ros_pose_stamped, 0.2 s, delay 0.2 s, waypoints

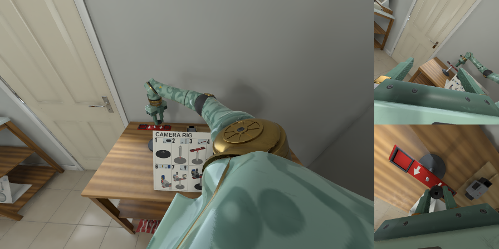R 491 -529 201, 1 -1 -100, -24 -97 0, 30. L 370 250 344, 68 -73 -7, -64 -64 43, 110. Base. Head -63 38. Camera 72 -76 646, 36 -70 -62, -89 -46 0
right_pose: {position: {x: 0.4910, y: -0.5291, z: 0.2009}, orientation: {x: 0.993, y: -0.119, z: 0.003, w: 0.002}}
right_gripper: {position: 0.0304}
left_pose: {position: {x: 0.3705, y: 0.2497, z: 0.3437}, orientation: {x: 0.719, y: -0.138, z: 0.550, w: 0.402}}
left_gripper: {position: 0.1100}
base: {forward: 0.0000, left: 0.0000, turn_left: 0.000}
head: {pan: -1.097, tilt: 0.668}

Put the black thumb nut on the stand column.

right_pose: {position: {x: 0.5011, y: -0.5218, z: 0.1995}, orientation: {x: 0.994, y: -0.106, z: 0.005, w: 0.004}}
right_gripper: {position: 0.0205}
left_pose: {position: {x: 0.3692, y: 0.2495, z: 0.3440}, orientation: {x: 0.718, y: -0.139, z: 0.550, w: 0.402}}
base: {forward: -0.0003, left: -0.0002, turn_left: 0.001}
head: {pan: -1.095, tilt: 0.668}
